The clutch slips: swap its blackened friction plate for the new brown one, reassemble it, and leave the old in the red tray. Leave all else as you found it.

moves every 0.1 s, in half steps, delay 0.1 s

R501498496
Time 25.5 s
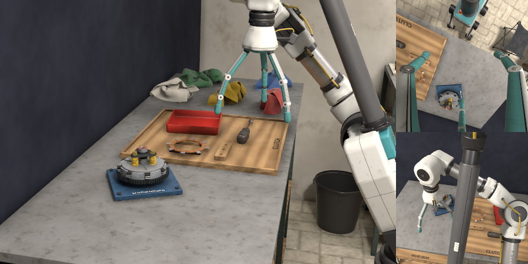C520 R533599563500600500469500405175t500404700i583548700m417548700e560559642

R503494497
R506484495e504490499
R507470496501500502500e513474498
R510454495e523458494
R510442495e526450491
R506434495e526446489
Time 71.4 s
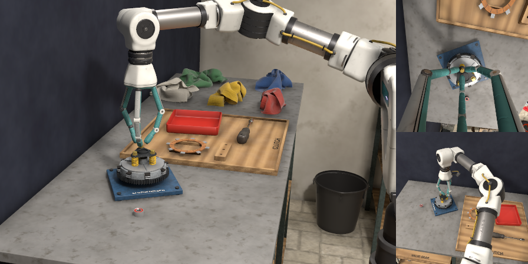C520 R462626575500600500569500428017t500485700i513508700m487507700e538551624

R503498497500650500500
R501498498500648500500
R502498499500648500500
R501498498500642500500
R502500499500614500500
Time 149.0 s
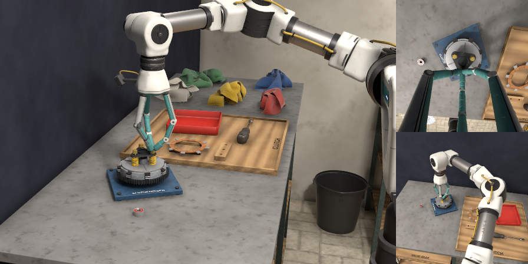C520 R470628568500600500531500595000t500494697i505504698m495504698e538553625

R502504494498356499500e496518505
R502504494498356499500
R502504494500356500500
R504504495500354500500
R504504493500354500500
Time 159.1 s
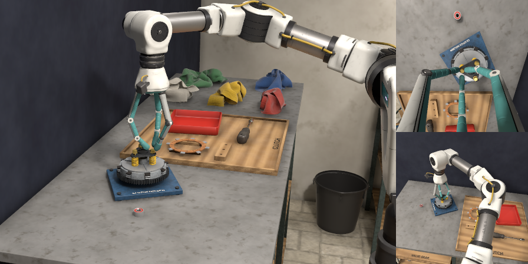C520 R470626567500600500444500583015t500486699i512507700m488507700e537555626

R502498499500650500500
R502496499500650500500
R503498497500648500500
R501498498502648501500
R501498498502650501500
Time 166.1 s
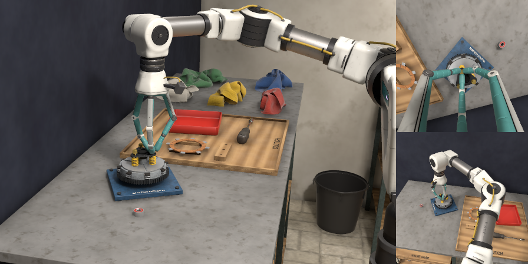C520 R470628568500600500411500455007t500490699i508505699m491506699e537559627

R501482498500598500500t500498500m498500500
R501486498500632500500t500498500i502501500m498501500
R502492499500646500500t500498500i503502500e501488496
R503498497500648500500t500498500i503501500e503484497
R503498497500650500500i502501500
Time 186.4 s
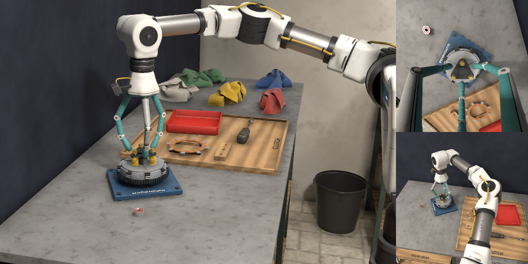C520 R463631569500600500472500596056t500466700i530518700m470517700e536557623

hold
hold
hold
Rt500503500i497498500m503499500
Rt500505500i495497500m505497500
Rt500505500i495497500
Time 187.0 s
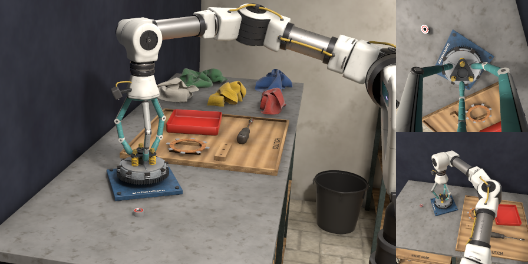C520 R463631569500600500472500596050t500469700i527516700m473516700e536557623

Rt500505500i495497500m505497500
Rt500505500i495497500m505497500
Rt500505500i495497500m505497500
Rt500503499i496497498m504498499
Rt500507498i490494497m509495497
Rt500511497i485491495m514492495
Rt500511497i484491495m515492495
hold
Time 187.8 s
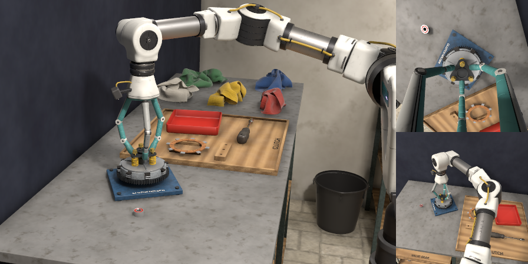C520 R463631569500600500472500596039t500474699i523513700m478513699e536557623

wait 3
R501496496
R501492496
R501490496
R502486499
R502486499
hold
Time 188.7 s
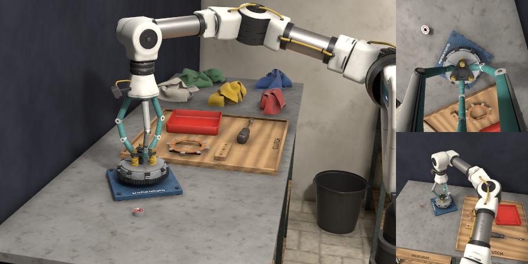C520 R463630569500600500472500596039t500474699i523513700m477513699e536556623

hold
hold
R503488497
R501478496
R501466488
R503464474
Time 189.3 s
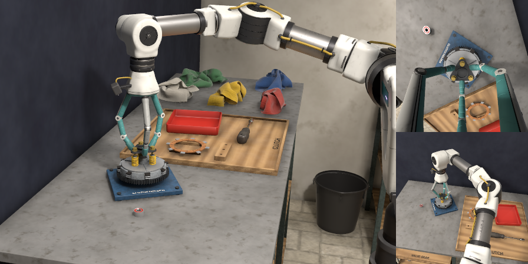C520 R463628569500600500472500596039t500474699i523513700m478513700e536555622

R504468449
R503476424
R504486401
R504492387
R505496383
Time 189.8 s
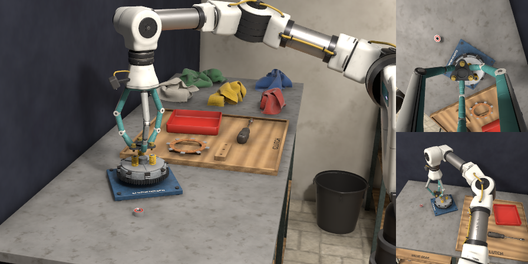C520 R464623556500600500472500596039t500474699i523513700m478513699e533554610

R505500381
R505518389e483514414
R504538399e485522421
R503566424
R503582447
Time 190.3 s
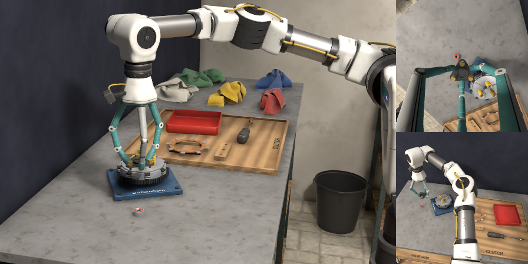C520 R464628531500600500472500596039t500474699i523513700m478513699e529556593

R504588472
R504580487
R504560495
R502542499
R502520499
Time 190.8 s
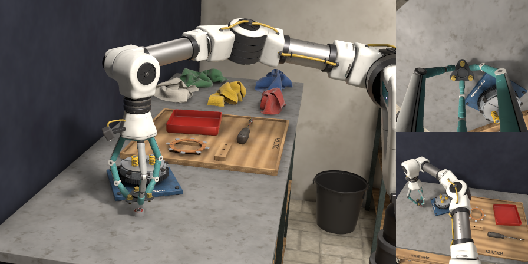C520 R465644527500600500472500596039t500474699i523513700m478513699e527565591

R502508499
hold
hold
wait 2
R502502499
R501508498
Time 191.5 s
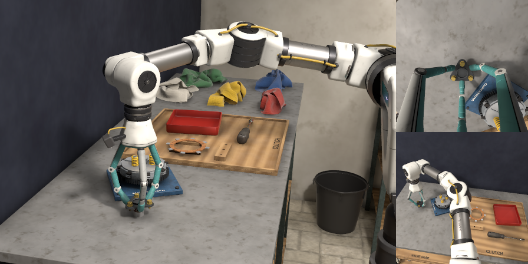C520 R465646527500600500472500596039t500474699i523513700m478513699e527565591

R501514498
R501516498i484492495m514491495
R502516499
R502514499
hold
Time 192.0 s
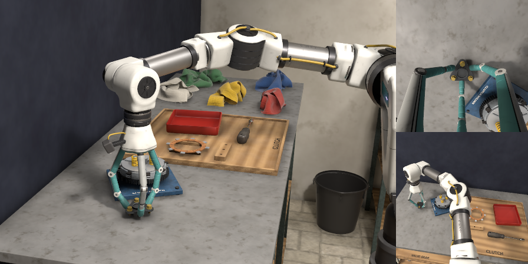C520 R465649527500600500472500596039t500474699i522514700m477513699e527567591

hold
hold
Ri485491495m515493495
hold
R502498499t500508498i489493497m512494497
Rt500503499i496498499m504498499
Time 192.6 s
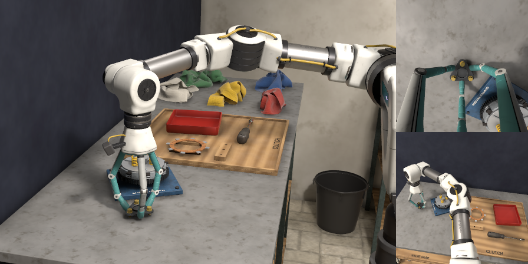C520 R465650527500600500472500596039t500474699i522514700m477513699e527568591

R502496499t500499500i500501500m499500500
Rt500499500i501501500m499500500
R503494497t500498500i501501500m498500500
R503486497t500498500i502501500m498501500
R502472499t500495500i505503500m495503500
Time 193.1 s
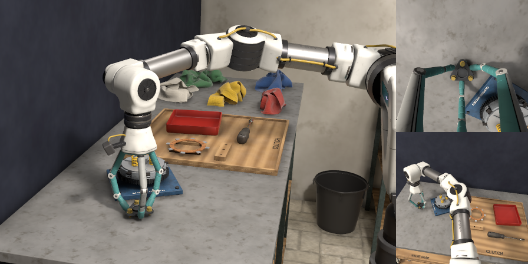C520 R465650527500600500472500596044t500472699i524515700m475514699e527567592

R502444501t500494500i505502500
R501420504
R500402521
R502402542m500501500
R501418577
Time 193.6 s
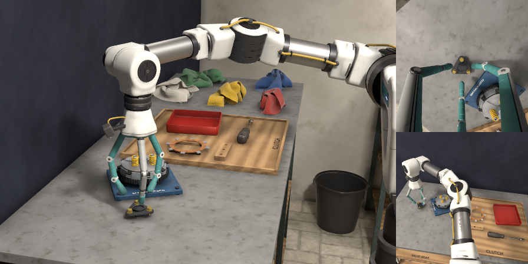C520 R465636529499600500472500596055t500466699i529517700m470517700e529559594

R500440608
R500468631
R499484639e525488601
R500496631501502498500
R501498613
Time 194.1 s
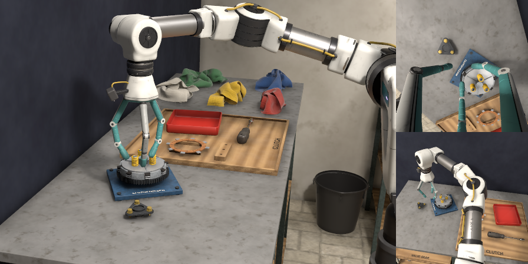C520 R464626554499600500472500596056t500466699i529517700m470517700e533554614

R501498582
R501498554
R501496525
R502498509
hold
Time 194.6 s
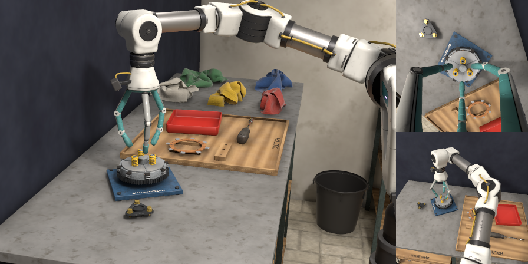C520 R464626569500600500473500596056t500466699i529517700m470517700e536555622

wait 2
R501500496t500505500i495497500m504497500
R501502496t500510500
R502504499t500505500i495497500m504497500
R502506499t500504500i496497500m505498500
R502506499t500500501i499499499m501500500
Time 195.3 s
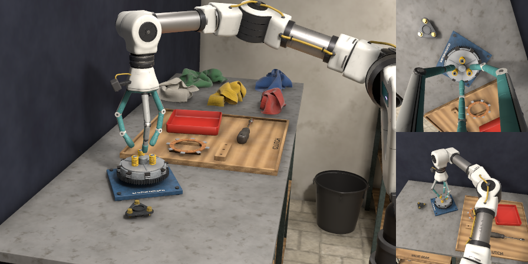C520 R463627569500600500473500596043t500473699i524514700m475514700e536555622

R502506499t500505499i494496498m505497499
R501512498t500501500i499499500m502499500
R502518499t500503499i497498499m504498499
R503528497t500499501i502501501m500500501
R503534497
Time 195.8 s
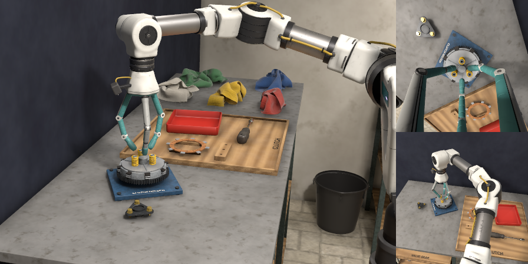C520 R463630569500600500473500596033t500477699i520511699m480512699e536557623

R502532499
R501524498
R501514498
hold
hold
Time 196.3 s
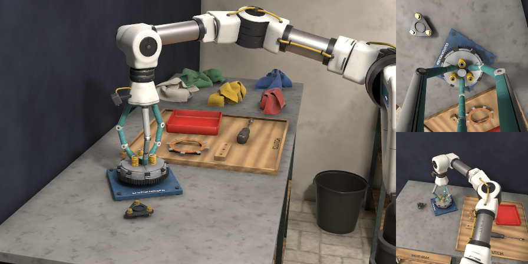C520 R463636569500600500473500596036t500475700i521512700m479512700e535559623

hold
Rt500506500i496497500m505497500
hold
Rt500506500i495498500m505497500
Rt500506500i495498500m505497500
Rt500506500i495498500m505497500
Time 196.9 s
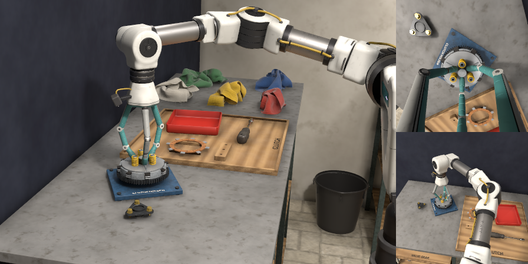C520 R464636569500600500473500596024t500482700i516510700m484509700e535559623

Rt500502500i496497500m505497500
Rt500507497i493495497m508495497
Rt500513495i485491494m515491494
Rt500518493i478488490m521488490
Ri479488491
Rm520488491
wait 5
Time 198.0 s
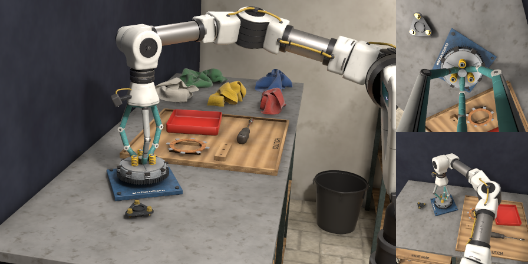C520 R464636569500600500473500596018t500485699i514508699m487508699e535559623

R502494499
R502486499
R502474499
R501464496
R501458496
R501456496
R502456499
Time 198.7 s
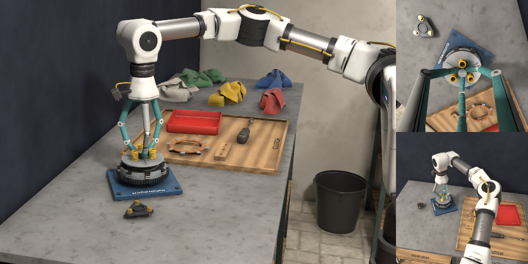C520 R463630569500600500473500596018t500485699i514509699m487508699e536556623

R507456498
R521460500
R543464502
R569472505e530472548
R591482508
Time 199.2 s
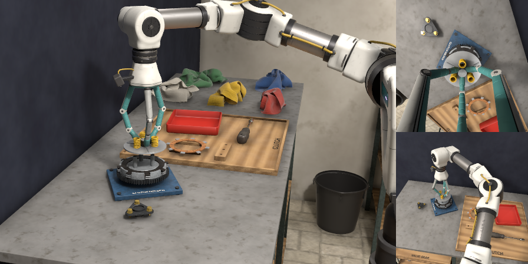C520 R468622570500600500473500596018t500485699i514509699m487508699e539552627

R607490510
R618496511
R619500512
R618510509
R606530508
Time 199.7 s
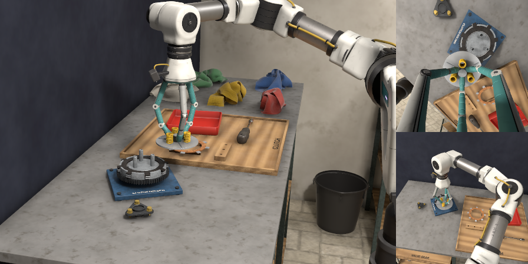C520 R491621573499600500473500596018t500485699i514509699m487508699e550548642

R586558506e528520546
R561582505e515530534
R537596502e501536519
R519592499
R507580498
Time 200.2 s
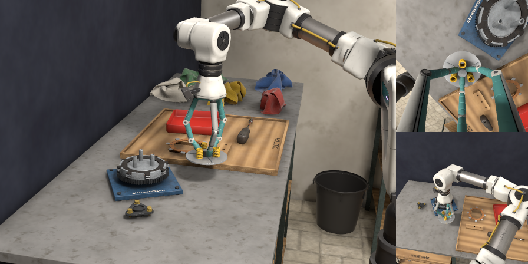C520 R505637575500600500473500596018t500485699i514509699m487508699e553554649

R505560497
R503542497
R503528497t500516495i480486491
R501518496
R501512498
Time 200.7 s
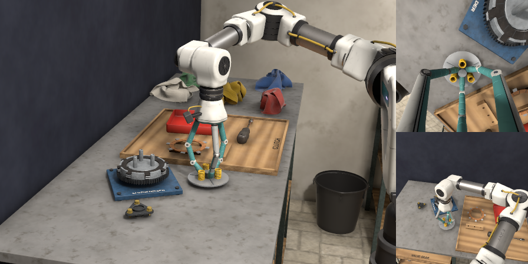C520 R506648575500600500473500596018t500485699i514508699m487508699e551559649

R501506498
hold
hold
hold
Rt500508497i489493496m510494496
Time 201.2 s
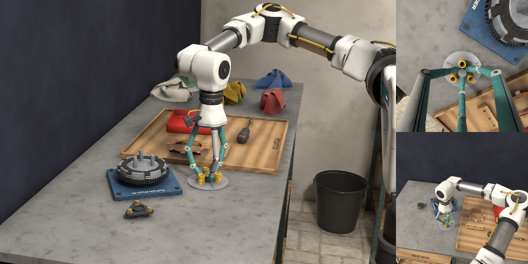C520 R506650575500600500473500596019t500485699i514508699m487508699e551559649

R501496498t500501500i500500501m501500500
Rt500499500i501500500m499500500
R501494498t500499500i501501500m499501500
R502484499t500498499i501501499m499501499
R502468499t500498500i502501500m498501500
R501442498t500491500i507504500m493504500
R497420497t500487500i511506500m488506500
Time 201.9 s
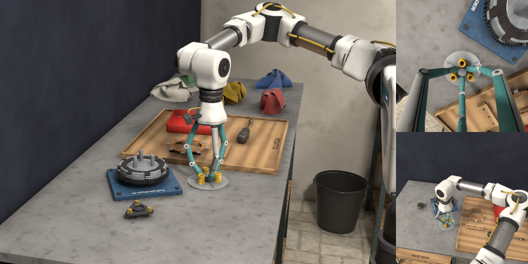C520 R506647575500600500473500596026t500481699i517510700m484510699e552557649

R478402496t500484500i514508500m486508500e507460491
R456400496t500484500i515508500m485508500e499458481
R418420495t500484500i515509500m485509500
R387450496t500484500i515509500m485509500
R362476496t500483500i515509500m485509500
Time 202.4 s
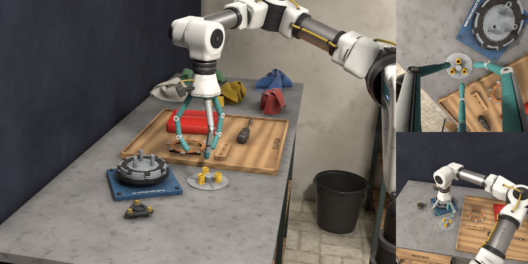C520 R497628574500600500473500596078t500454699i540523700m461523700e549550643

R356490496t500483500i515508500m485508500
R366496497
R382498497
R413500498m498501500
R442498498
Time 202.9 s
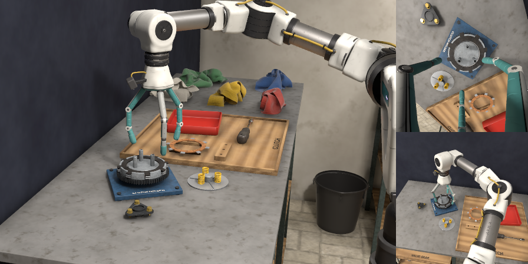C520 R468627574501600500473501596117t500435699i557532700m444532700e538555627

R471498498
hold
hold
hold
hold
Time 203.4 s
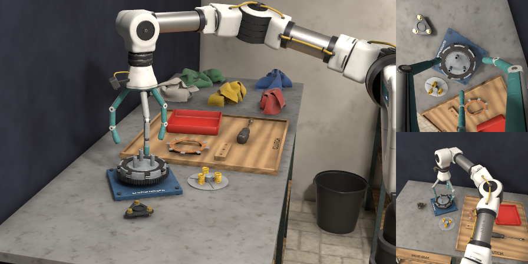C520 R462627574500600500473500596117t500435699i557532700m444532700e536556624

Rt500492500i499500500
Rt500497501
Rt500498501
Rt500498501
Rt500496501
Rt500496501
Rt500495500
Rt500494500
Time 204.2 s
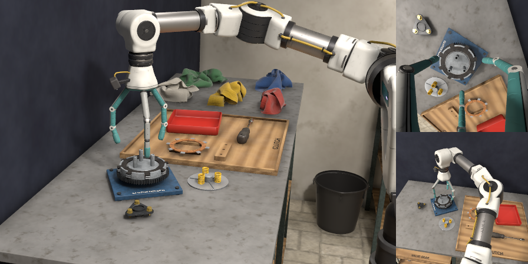C520 R462627574500600500473500596123t500426701i556533700m444532700e536556624

Rt500494500
Rt500495500
Rt500495500
Rt500495500
Rt500494499
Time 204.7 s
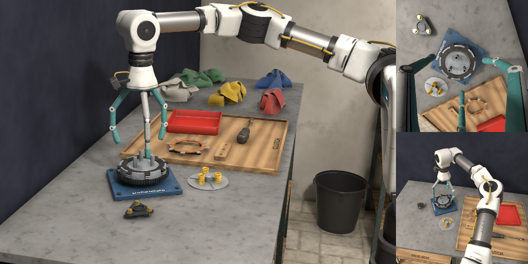C520 R462627574500600500473500596130t500416701i556533700m444532700e536556624

Rt500494499
R502506499t500494499
R501516498t500495499
R502536499
R501548498e494520500
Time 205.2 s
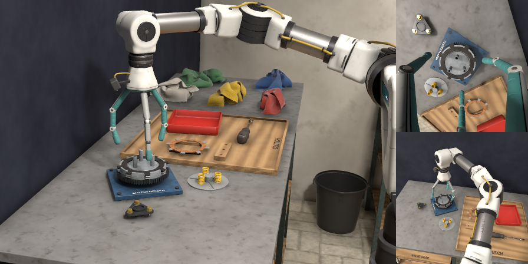C520 R462628574500600500473500596136t500407700i556533700m444532700e536557624

R502552499
R501544498
R502532499
R502522499
R503512497
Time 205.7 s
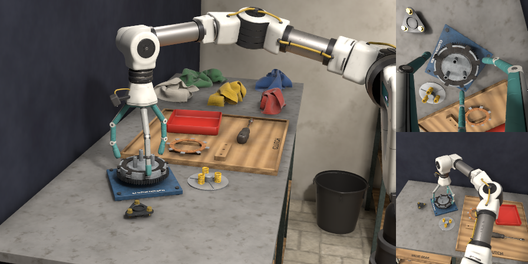C520 R462638574500600500473500596136t500406699i556533700m444532700e536561625

hold
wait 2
Rt500503500i498499500m502499500
Rt500505500i496498500m504498500
Rt500505500i496498500m504498500
Rt500505500i496498500m504498500
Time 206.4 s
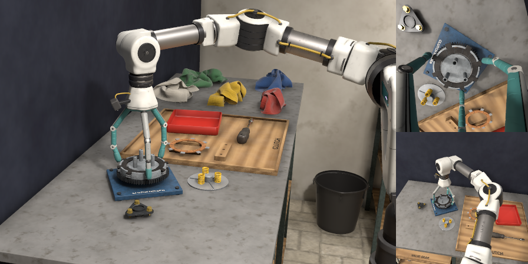C520 R462640574500600500473500596129t500410700i554531700m446531700e535561625

Rt500501500i501500500m504498500
Rt500502501i499499500m501499500
Rt500507502i492495500m508495500
R501498498t500514503i484491500m514491500
Rt500517503i480488499m519489499
Ri482488499
Rm518488499
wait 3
R502496499
R502490499
R502480499
R501464498
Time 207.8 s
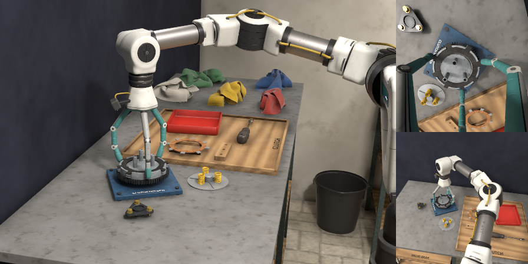C520 R462639574500600500473500596124t500413700i551531700m449530700e536561625

R501450498
R503442497i483487499m517487499
R503442497
R503452497
R501464498
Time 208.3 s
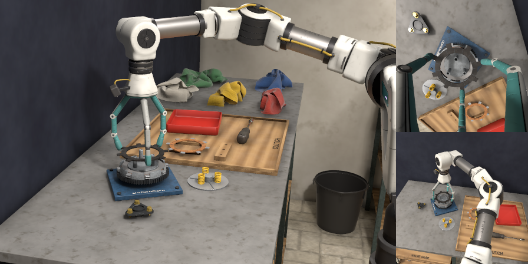C520 R462629574500600500473500596124t500413700i551531700m449530700e536556624

R501480496
hold
R503494497
hold
hold
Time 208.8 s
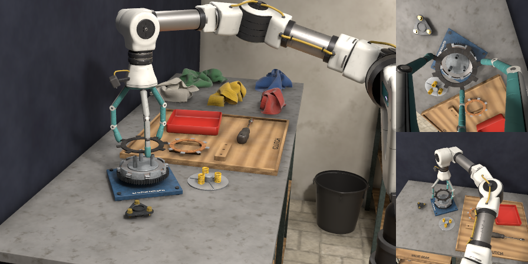C520 R462626574500600500473500596124t500413700i551531700m449530700e537555624

R507498510500502500500i484486499
R511498526
R521498556500506500500
R528498583500508500500
R540498614500512500500
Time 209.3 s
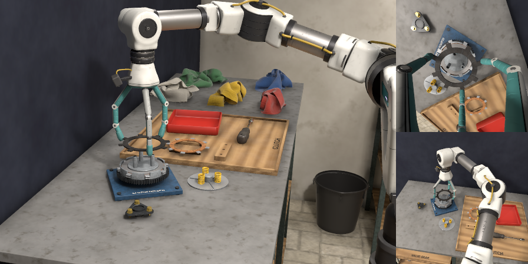C520 R464626579500600500475500597124t500413699i552530700m449530700e540555631

R547498634500514500500e565500600
R551496648500516500500e573502602
R554496653500516500500e576502597
R553498655501516498500e576510589
R553498655501514498500e579510581
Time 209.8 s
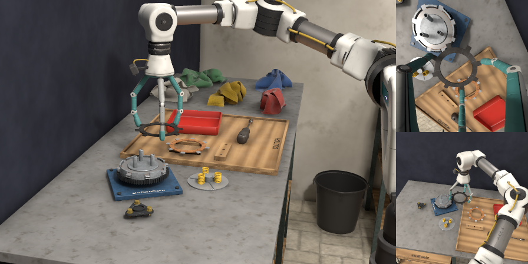C520 R473626610499600500485500599124t500413699i552530700m449530700e556555653

R554498653502514499500
R552498652502514499500
R552496652502516501500
R552496652500516500500i483487499m516487499
R553496655500516500500e570514545
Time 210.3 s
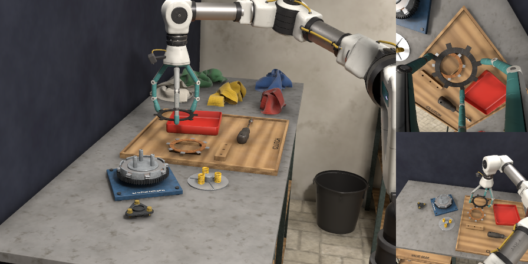C520 R484626644500600500496500600124t500413699i552530700m449530700e573558668

R554496653501516498500
R552498652502516499500
R551504648502514499500
R545522625502512501500
R534540597502510501500
